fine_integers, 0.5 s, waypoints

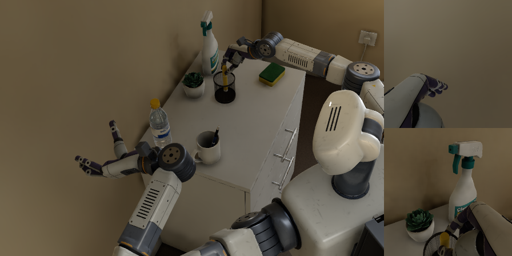R 799 -64 140, 5 58 -81, 100 -8 0, 5, tips 14 33 124, 16 61 125, 7 45 64, -10 43 57, -22 41 52. L 415 470 466, 97 24 4, 20 -88 43, 96, tips 15 12 123, 21 -106 124, 4 -106 125, -13 -107 122, -28 -104 102. Base. Camera -370 485 1360, 61 -20 -76, -42 -90 -9
79930,-6407,14000,-19443,-18027,-6278,486,1390,3303,12412,1587,6092,12544,679,4485,6376,-1042,4263,5686,-2174,4103,5180,41526,46978,46586,19632,6963,21578,9600,1502,1196,12309,2112,-10565,12424,396,-10618,12530,-1257,-10691,12154,-2814,-10438,10221,0,0,0

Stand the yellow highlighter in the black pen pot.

79986,-6363,10828,-19456,-18030,-6299,0,1489,3900,12276,1651,5604,12403,679,4394,6567,-1046,4227,5768,-2134,4097,5201,41539,46999,46574,19634,6963,21576,9600,1502,1195,12310,2112,-10563,12425,396,-10617,12531,-1257,-10692,12153,-2814,-10438,10222,-2,1,0
